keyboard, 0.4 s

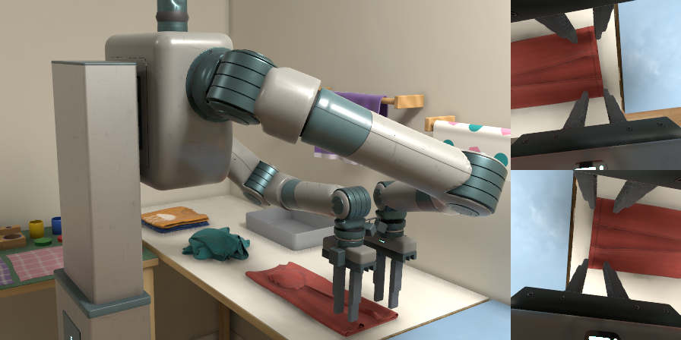R 320 583 1292, 0 100 0, -55 0 83, 36. L 211 581 1219, -1 100 0, 55 0 -83, 36. Base. Camera 631, 0 20 98, 100 -1 0

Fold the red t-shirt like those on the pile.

R> f20 s1 e1 L> f20
